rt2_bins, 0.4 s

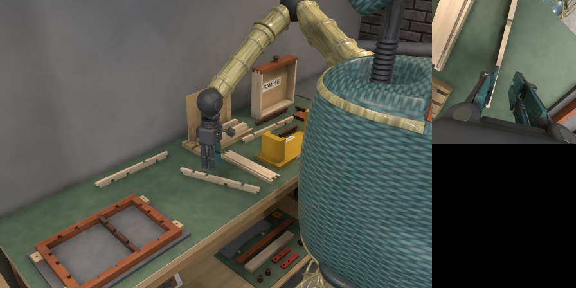R 575 -131 101, 0 1 -100, -7 100 1, 32. Base. Camera -78 879 876, 46 -73 -51, -86 -52 -2

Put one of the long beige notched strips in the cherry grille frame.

0 123 116 112 127 129 131 183 128 128 128
